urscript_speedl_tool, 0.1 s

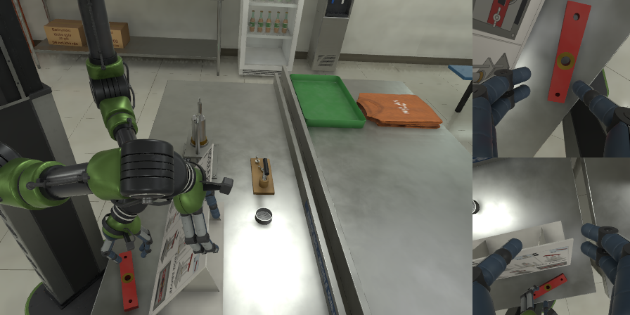R -23 512 397, 35 94 -4, -11 0 -99, 67, tips 0 -43 145, 12 41 147, -12 42 147. L -245 755 493, 4 100 -5, -90 2 -43, 47, tips 0 33 145, 12 -31 146, -12 -32 147. Base. Camera 853, 3 63 77, 100 -5 0

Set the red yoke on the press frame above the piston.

speedl(in_tool([-0.001, 0.005, 0.001, 0.00, 0.00, 0.00]), a=5) # right
rq_move(118) # right
set_thumb([0.000, 0.000, 0.000]) # right
set_index([0.000, 0.000, 0.000]) # right
set_middle([0.000, 0.000, 0.000]) # right
speedl(in_tool([0.030, 0.034, 0.067, 0.09, -0.22, 0.11]), a=5) # left
rq_move(160) # left
set_thumb([0.000, 0.000, 0.000]) # left
set_index([0.000, 0.000, 0.000]) # left
set_middle([0.000, 0.000, 0.000]) # left
set_base([0.000, 0.000, 0.00])
